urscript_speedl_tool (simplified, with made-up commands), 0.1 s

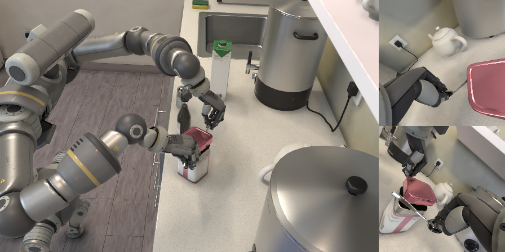R 26 689 688, 30 95 7, 94 -30 17, 0, tips 13 31 103, 18 39 105, 4 40 103, -11 38 102, -24 40 92. L 90 701 850, -11 99 -9, -99 -11 2, 0, tips 13 -33 104, 18 -43 106, 3 -43 105, -10 -37 102, -23 -39 92. Camera 824, 2 64 77, 100 -4 0

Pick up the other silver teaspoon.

right: speedl(in_tool([-0.001, 0.024, -0.026, 0.15, -0.01, 0.00]), a=5)
right: rq_move(255)
right: set_thumb([0.000, 0.000, 0.000])
right: set_index([0.000, 0.000, 0.000])
right: set_middle([0.000, 0.000, 0.000])
right: set_ring([0.000, 0.000, 0.000])
right: set_little([0.000, 0.000, 0.000])
left: speedl(in_tool([0.004, 0.020, -0.033, 0.00, 0.00, 0.00]), a=5)
left: rq_move(255)
left: set_thumb([0.000, 0.000, 0.000])
left: set_index([0.000, 0.000, 0.000])
left: set_middle([0.000, 0.000, 0.000])
left: set_ring([0.000, 0.000, 0.000])
left: set_little([0.000, 0.000, 0.000])
